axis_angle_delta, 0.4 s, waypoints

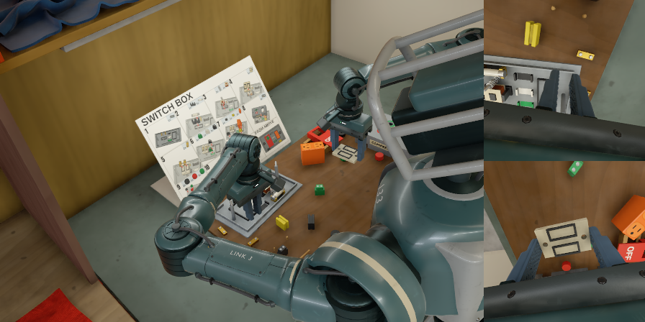R 404 -233 127, -1 0 -100, 100 9 -1, 67. L 470 62 85, 0 0 -100, 2 100 0, 16. Base. Camera -182 577 957, 61 -47 -64, -68 -72 -12

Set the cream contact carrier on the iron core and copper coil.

right position: 6.6 7.8 0.5; rotation: 0.23 -0.96 -0.17 0.5; gripper: 6.2
left position: -1.4 3.3 -2.8; rotation: 0.00 0.00 -1.00 1.5
base: 0.0 0.0 0.0
